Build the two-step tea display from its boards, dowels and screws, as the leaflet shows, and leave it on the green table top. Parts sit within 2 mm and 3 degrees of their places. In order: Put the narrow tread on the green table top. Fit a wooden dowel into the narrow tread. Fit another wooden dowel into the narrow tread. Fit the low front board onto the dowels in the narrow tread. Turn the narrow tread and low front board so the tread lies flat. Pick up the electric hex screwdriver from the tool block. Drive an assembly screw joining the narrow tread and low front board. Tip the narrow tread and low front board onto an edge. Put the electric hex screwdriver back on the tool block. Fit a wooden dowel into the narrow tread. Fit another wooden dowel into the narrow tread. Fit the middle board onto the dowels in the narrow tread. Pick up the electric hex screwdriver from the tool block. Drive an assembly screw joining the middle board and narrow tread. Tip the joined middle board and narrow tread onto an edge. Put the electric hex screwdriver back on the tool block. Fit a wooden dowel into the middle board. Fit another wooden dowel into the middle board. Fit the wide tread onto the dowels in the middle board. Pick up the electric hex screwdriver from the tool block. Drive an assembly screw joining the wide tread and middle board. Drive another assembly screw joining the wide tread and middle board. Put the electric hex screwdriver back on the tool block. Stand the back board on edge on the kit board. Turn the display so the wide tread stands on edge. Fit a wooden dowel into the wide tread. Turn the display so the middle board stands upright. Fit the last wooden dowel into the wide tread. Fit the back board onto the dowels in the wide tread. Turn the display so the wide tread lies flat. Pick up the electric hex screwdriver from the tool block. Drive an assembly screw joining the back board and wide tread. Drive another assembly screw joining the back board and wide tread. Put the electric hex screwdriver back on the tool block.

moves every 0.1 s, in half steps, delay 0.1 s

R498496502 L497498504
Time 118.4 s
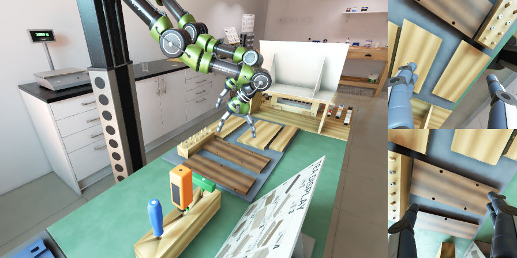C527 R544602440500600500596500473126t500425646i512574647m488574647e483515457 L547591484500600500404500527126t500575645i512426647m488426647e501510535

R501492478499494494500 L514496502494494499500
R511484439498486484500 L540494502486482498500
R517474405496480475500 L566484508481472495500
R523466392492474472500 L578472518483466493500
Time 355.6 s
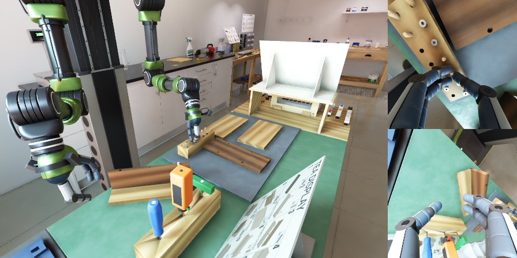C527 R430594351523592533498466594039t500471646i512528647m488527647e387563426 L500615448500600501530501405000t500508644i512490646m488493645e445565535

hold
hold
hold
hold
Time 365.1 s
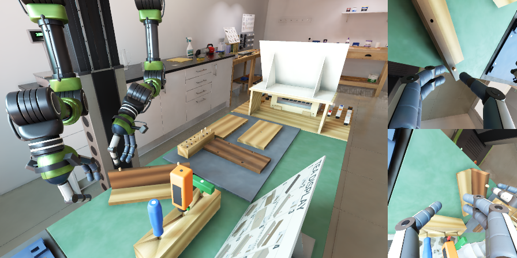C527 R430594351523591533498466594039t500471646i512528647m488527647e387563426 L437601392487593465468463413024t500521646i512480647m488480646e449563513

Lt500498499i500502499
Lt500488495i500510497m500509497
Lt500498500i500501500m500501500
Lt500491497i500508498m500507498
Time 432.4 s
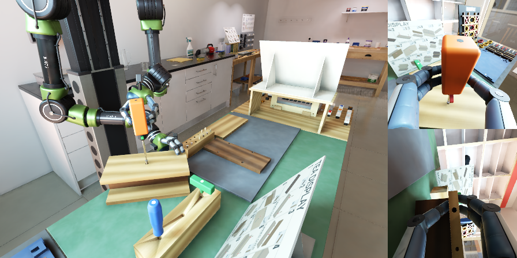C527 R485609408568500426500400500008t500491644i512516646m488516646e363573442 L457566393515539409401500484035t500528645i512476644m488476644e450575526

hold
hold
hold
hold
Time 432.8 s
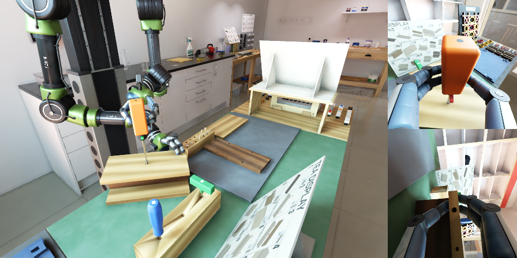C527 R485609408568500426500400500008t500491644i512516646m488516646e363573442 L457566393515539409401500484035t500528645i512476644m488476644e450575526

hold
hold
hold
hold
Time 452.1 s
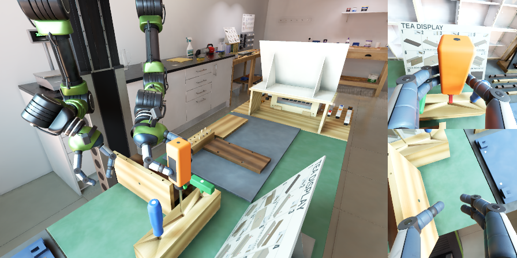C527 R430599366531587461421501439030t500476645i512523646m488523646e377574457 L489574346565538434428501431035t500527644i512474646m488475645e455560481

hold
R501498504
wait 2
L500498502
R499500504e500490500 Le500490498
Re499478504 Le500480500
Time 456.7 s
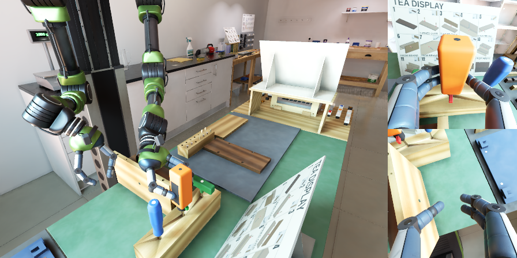C527 R431599365531587463421502439032t500475645i512524646m488524646e377564457 L490593347565537433428501431035t500527644i512474646m488475645e455549479

R515492468 Lt500502500i500498500m500498500
Lt500503500i500497500m500497500
Lt500503500i500497500m500497500
Lt500508500i500492500m500492500
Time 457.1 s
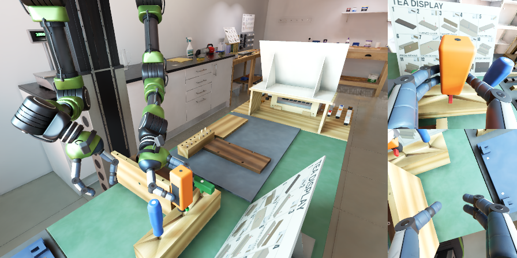C527 R435597356531590469422505438039t500471645i512528646m488528646e380565445 L490593346565537433428501431041t500530645i512471646m488472646e455549479

L495496509t500507501m500493501
L478488523i500495501m500494501
L459478542t500500501i500500501m500500501
L453468566501496504500t500490500i500510500m500510500
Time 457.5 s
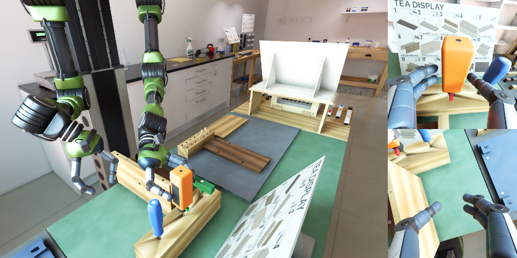C527 R435597357531590468422505438040t500471645i512528646m488528646e380565445 L489592348565537433428501431055t500537645i512464646m488465646e455551481

L463464585502490512500t500488500i500512500m500512500
L483466595503482521500t500488500i500512500m500512500
L504474596504474527500t500488500i500512500m500512500
L518482592505470531500t500497500i500502500m500501500
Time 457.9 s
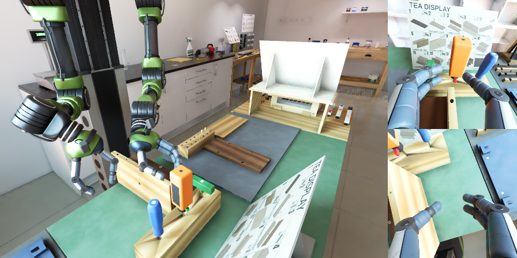C527 R434597357531590468422505438040t500471645i512528646m488528646e380565445 L482587361565542437431498427034t500526646i512475647m488475647e451558495

L523490590505470533500t500487495i500510497m500510497
L524496591507470535500t500496500i500504500m500505500
L524500593507470533500t500497501
L524504593507470533500t500502502i500500501m500500501
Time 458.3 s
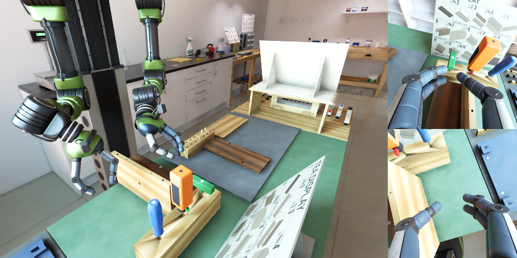C527 R435597356531590468422505438040t500471645i512528646m488528646e380565445 L485585378565557450447488416014t500515643i512484645m488484645e451562506

L524508593507470533500t500483493i500514495m500513495
L524510593507470533500t500499500i500501500m500501500
L524514593507470533500t500489495i500508497m500509497
L524516591507470533500t500508503i500495502m500495502
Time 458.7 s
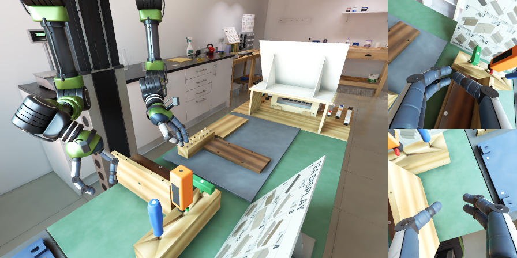C527 R435597357531590468422505438040t500471645i512528646m488528646e380565445 L489586394559573465467482407000t500508642i512491644m488491644e451564515

L524518591507470533500i500496502
L524520593507470533500m500494502
L524522593507472533500
L524524593507472533500
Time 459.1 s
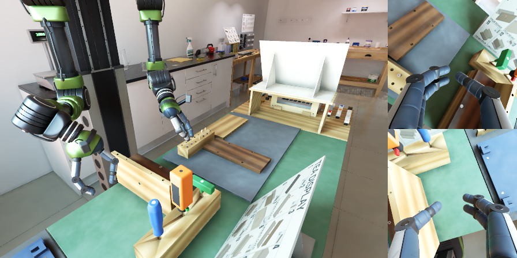C527 R435597357531590468422505438040t500471645i512528646m488528646e380565445 L494590411547585478488481402011t500514645i512486646m488487646e450565523

L524528593507470533500
L524532593507470533500
L524536591507470533500
L524542593507472533500
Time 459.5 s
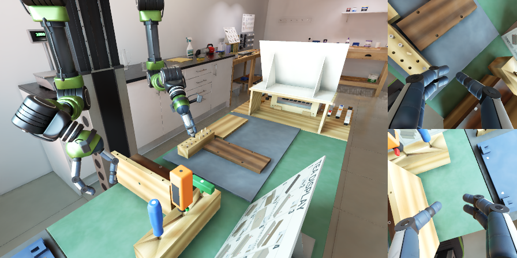C527 R435597357531590468422505438040t500471645i512528646m488528646e380565445 L498596430528595490512486402012t500515645i512486647m488486646e448565532

L524546593507472533500
L524552593507472533500
L526556593507470533500
L519546572506476525500
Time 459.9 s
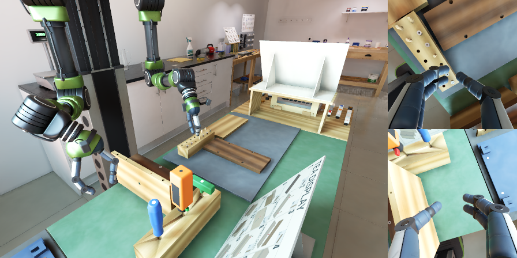C527 R435597357531590468422505438040t500471645i512528646m488528646e380565445 L502604445511599496530493405012t500515645i512486647m488486646e445565535

L510526542
hold
hold
hold
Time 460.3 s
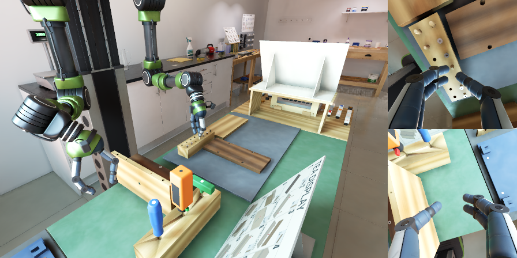C527 R435597357531590468422505438040t500471645i512528646m488528646e380565445 L504610454500600499540499408012t500515645i512486647m488486646e443565537

L500498500500500500500
hold
hold
hold
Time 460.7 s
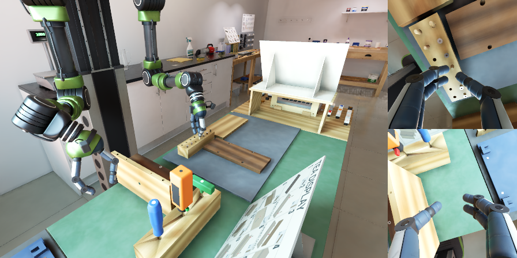C527 R435597357531590468422505438040t500471645i512528646m488528646e380565445 L504610454500600500540500408012t500515645i512486647m488486646e443565537

hold
hold
R498500502 L498500502
hold
hold
R498498502
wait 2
L498500502
L498510500
L498520502
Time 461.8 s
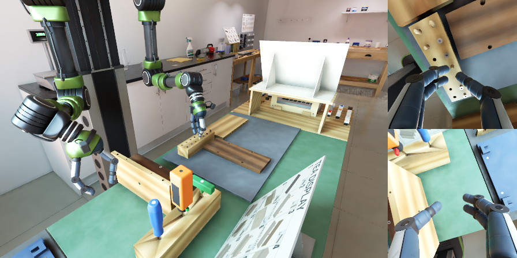C527 R434597357531590468422505438040t500471645i512528646m488528646e380565445 L504610454500600500540500408012t500515645i512486647m488486646e443565537

L500526502
L500526502
L500518502
hold
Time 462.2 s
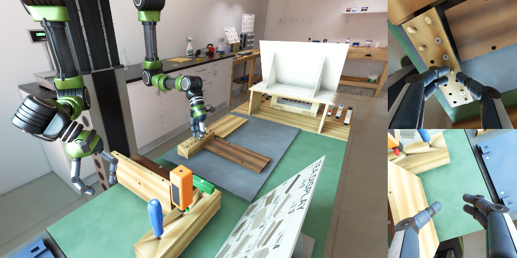C527 R434597357531590468422505438040t500471645i512528646m488528646e380565445 L504615454500600500540500408012t500515645i512486647m488486646e443565537

hold
Lt500497500i500504500m500503500
Lt500496500i500505500m500504500
Li500505500m500504500
Lt500496500i500505500m500504500
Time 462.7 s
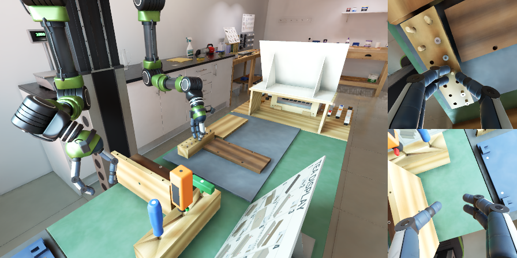C527 R434597357531590468422505438040t500471645i512528646m488528646e380565445 L504615454500600500540500408008t500513645i512488647m488488646e443565537

Lt500496500i500499500m500504500
Lt500496500m500504500
Lt500502500m500505500
Lt500499499i500503499m500500499
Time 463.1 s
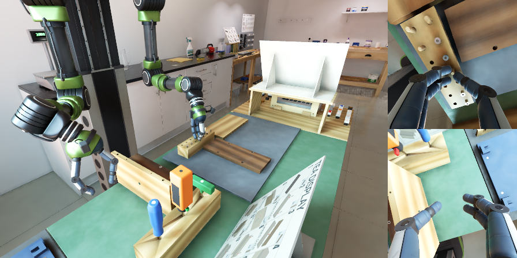C527 R434597357531590468422505438040t500471645i512528646m488528646e380565445 L504615454500600500540500408001t500509645i512489647m488492646e443565537

Lt500496498i500506498m500502498
Lt500494498
hold
Lt500497499m500501500
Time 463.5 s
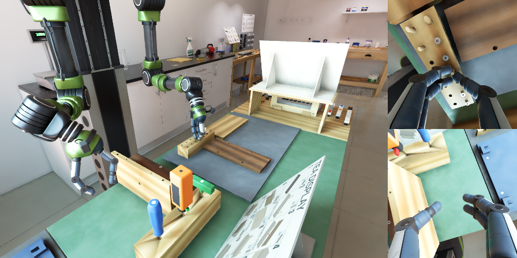C527 R434597357531590468422505438040t500471645i512528646m488528646e380565445 L504616454500600500540500408000t500508644i512490646m488495645e443565537

hold
hold
hold
hold
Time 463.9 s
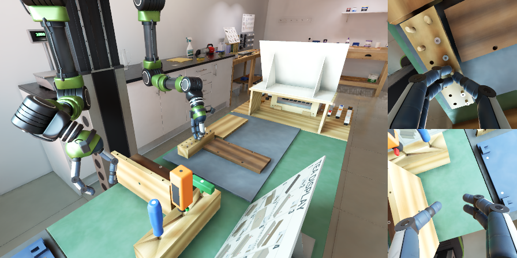C527 R434597357531590468422505438040t500471645i512528646m488528646e380565445 L504616454500600500540500408000t500508644i512490646m488495645e443565537

hold
hold
hold
hold
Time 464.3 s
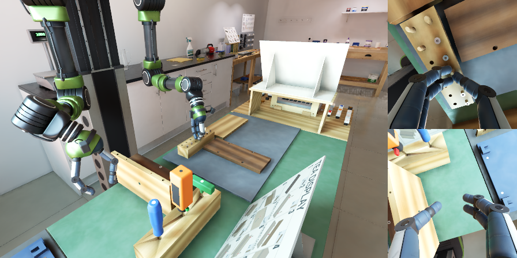C527 R434597357531590468422505438040t500471645i512528646m488528646e380565445 L504616454500600500540500408000t500508644i512490646m488495645e443565537

hold
hold
hold
hold
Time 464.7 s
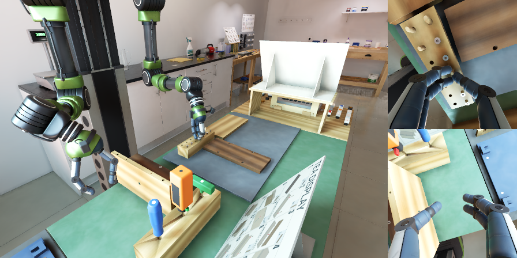C527 R434597357531590468422505438040t500471645i512528646m488528646e380565445 L504616454500600500540500408000t500508644i512490646m488495645e443565537

hold
hold
hold
hold
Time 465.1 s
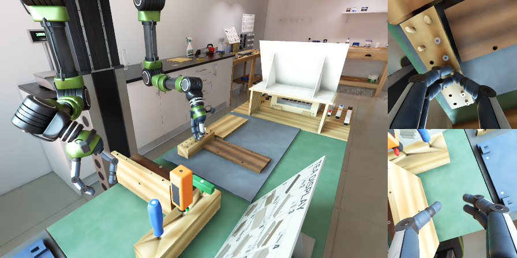C527 R434597357531590468422505438040t500471645i512528646m488528646e380565445 L504616454500600500540500408000t500508644i512490646m488495645e443565537

hold
hold
hold
L498488502
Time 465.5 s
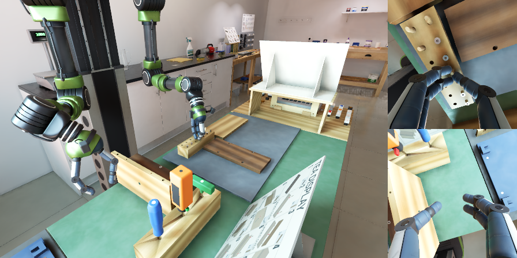C527 R434597357531590468422505438040t500471645i512528646m488528646e380565445 L504616454500600500540500408000t500508644i512490646m488495645e443565537

L498478502
L498470500
L499464496500504500500
L492450474502514500500
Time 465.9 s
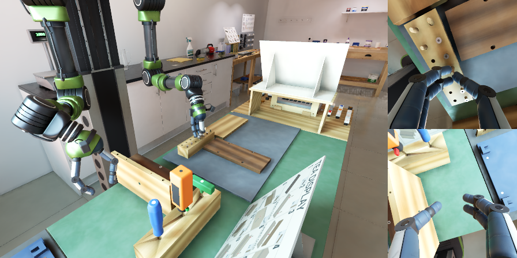C527 R434597357531590468422505438040t500471645i512528646m488528646e380565445 L504613454500600500540500408000t500508644i512490646m488495645e443565537

L484438449504526501500
L474436421504532501500
L468442404504532501500
L464452393504530501500
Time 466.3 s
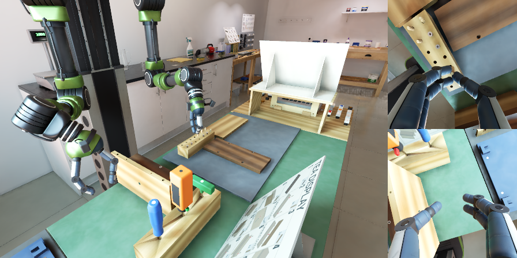C527 R434597357531590468422505438040t500471645i512528646m488528646e380565445 L501602444500600502525501403000t500508644i512490646m488495645e450565527

L462458389504528501500
L461464387504526501500
L461468387502524502500
L461474385502522502500
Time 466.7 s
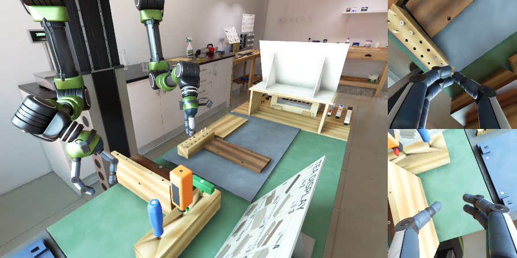C527 R434597357531590468422505438040t500471645i512528646m488528646e380565445 L495595426501600504510504401000t500508644i512490646m488495645e456563515

L461478385502522500500
L461482385502522500500
L461484385500520500500
L461486385500520502500
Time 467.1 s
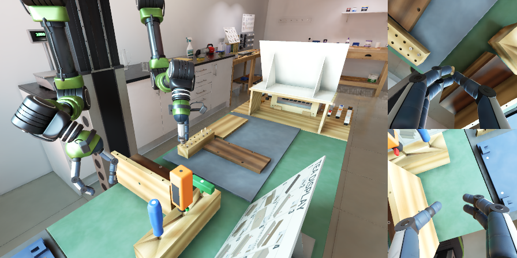C527 R434597357531590468422505438040t500471645i512528646m488528646e380565445 L488591404501600507496507400000t500508644i512490646m488495645e461558497

L461486385500520500500
L463488385500518500500
R500498502 L463490385500518500500
L463494385500518500500
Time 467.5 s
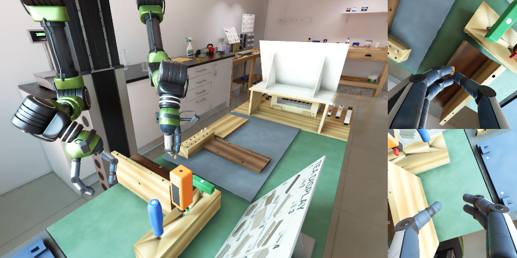C527 R434597357531590468422505438040t500471645i512528646m488528646e380565445 L481589383502600508483508402000t500508644i512490646m488495645e462548478

L464494391500516500500
L475496427500512500500
L489496466
hold
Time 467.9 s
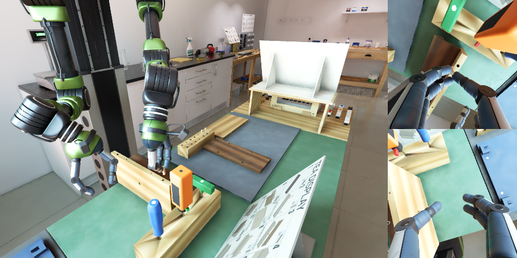C527 R434597356531590468422505438040t500471645i512528646m488528646e380565445 L475588363502600509474510404000t500508644i512490646m488495645e462533460

hold
Li500506498
hold
hold
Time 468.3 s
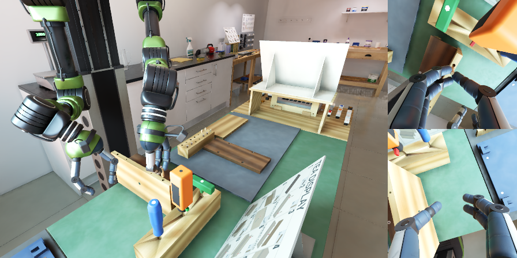C527 R434597357531590468422505438040t500471645i512528646m488528646e380565445 L475588362502600509473509404000t500508644i512490646m488495645e462532459

L499506504492500499500
L499514504488500496500
L501520506
L499516504
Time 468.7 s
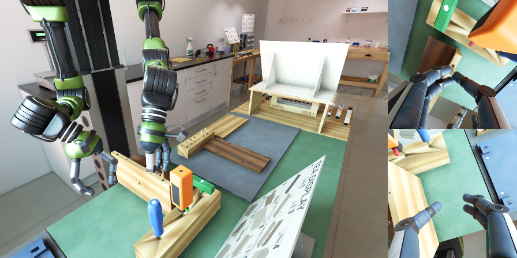C527 R434597356531590468422505438040t500471645i512528646m488528646e380565445 L475590362503600505473506404000t500508644i512490646m488495645e462534462

L499512504
hold
hold
Lt500498499i500504498
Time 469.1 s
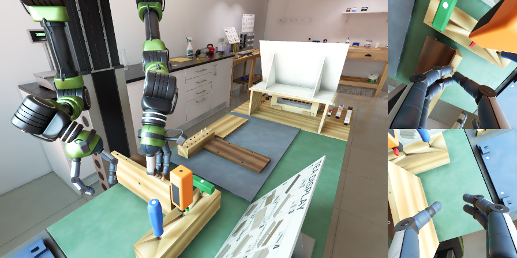C527 R434597356531590468422505438040t500471645i512528646m488528646e380565445 L475592362504600504473505404000t500508644i512491646m488495645e461535462

Lt500499500i500502500
Lt500501500i500499500m500499500
Lt500502500i500498500m500497500
Lt500504500i500497500m500496500
Lt500504500i500496500m500495500
Li500497500
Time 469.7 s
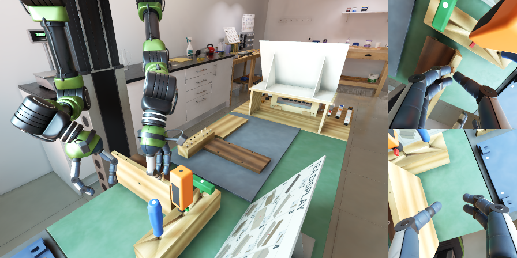C527 R434597356531590468422505438040t500471645i512528646m488528646e380565445 L475592362504600504473505404002t500510645i512488647m488493645e461535462

Lt500503500m500496501
L499494504498500500500m500496502
L501484506494500501500t500502501
L503476509487500504500m500497501
